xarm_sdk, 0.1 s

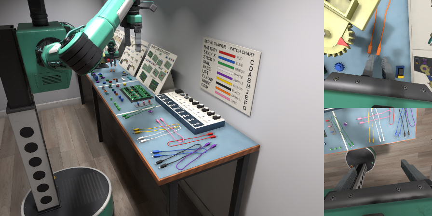R 374 -408 453, 0 0 -100, 0 -100 0, 110. L 565 667 67, 7 23 -97, 95 -31 0, 19. Base. Camera 32 -1375 669, 40 80 -44, 90 -44 0
right.set_servo_cartesian([374.4, -408.1, 453.5, -180.0, 0.1, 0.0])
right.set_gripper_position(850)
left.set_servo_cartesian([564.8, 667.4, 66.8, -179.8, -13.7, 71.9])
left.set_gripper_position(149)
base.move(0.0, 0.0, 0.0)

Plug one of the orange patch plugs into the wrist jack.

right.set_servo_cartesian([374.1, -408.4, 453.5, -179.9, 0.1, 0.0])
left.set_servo_cartesian([568.8, 671.6, 48.9, -180.0, -24.6, 70.5])
base.move(0.2, 0.0, 0.0)
